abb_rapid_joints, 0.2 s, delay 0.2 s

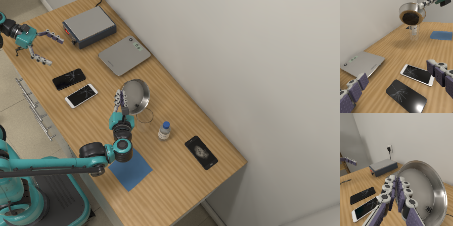R joints 19 6 126 79 77 114, 545 -97 230, 53 83 -19, 75 -56 -36, 5. L joints 42 2 126 67 94 92, 458 247 181, 57 -72 -39, -77 -63 5, 116. Torso joints 68. Camera 175 -639 1330, 38 29 -88, 78 -61 13
T_ROB_R: MoveAbsJ [19.0,5.7,125.9,78.8,76.8,113.7], vmax, fine, tool0;
T_ROB_R: g_MoveTo 5.0;
T_ROB_L: MoveAbsJ [42.1,2.1,125.7,67.0,93.7,91.6], vmax, fine, tool0;
T_ROB_L: g_MoveTo 116.0;
Set_torso [68.2];

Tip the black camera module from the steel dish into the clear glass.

T_ROB_R: MoveAbsJ [19.7,7.2,127.0,80.4,77.7,114.4], vmax, fine, tool0;
T_ROB_R: g_MoveTo 0.0;
